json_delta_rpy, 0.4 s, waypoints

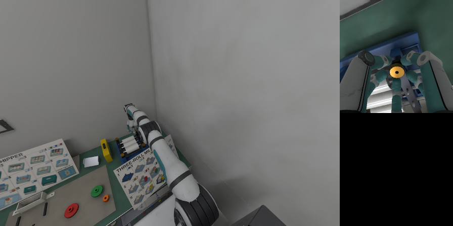R 810 -3 143, 0 0 -100, -97 -26 0, 38, tips 0 -27 147, 26 -8 146, 16 22 147, -15 22 147, -24 -9 146. Base. Camera 17 139 906, 67 -44 -60, -55 -83 0

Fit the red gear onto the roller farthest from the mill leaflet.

{"arm": {"position": {"x": -0.7, "y": -0.1, "z": 2.2}, "rotation": {"roll": 0.0, "pitch": 0.0, "yaw": -0.2}, "grip": 0.23, "thumb": {"thumb_x": 0.0, "thumb_y": -0.1, "thumb_z": -0.5}, "index": {"index_x": -0.1, "index_y": -0.1, "index_z": 0.0}, "middle": {"middle_x": -0.4, "middle_y": 0.2, "middle_z": 0.3}, "ring": {"ring_x": 0.1, "ring_y": 0.1, "ring_z": 0.0}, "little": {"little_x": -1.9, "little_y": 0.5, "little_z": 0.5}}, "base": {"forward": 0.1, "left": 0.0, "turn_left": 0.0}}
